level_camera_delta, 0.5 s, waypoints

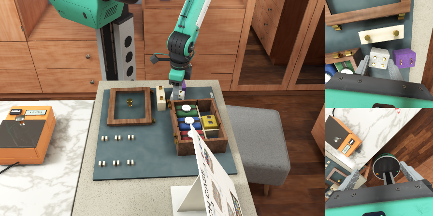R -576 449 924, 0 100 0, -84 0 54, 110. L 68 729 924, 0 100 1, 26 -1 96, 50. Base. Camera 796, 1 66 75, 100 -1 0

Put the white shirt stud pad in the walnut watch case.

R500500501500500500500 L542420463500482499490 B500500499
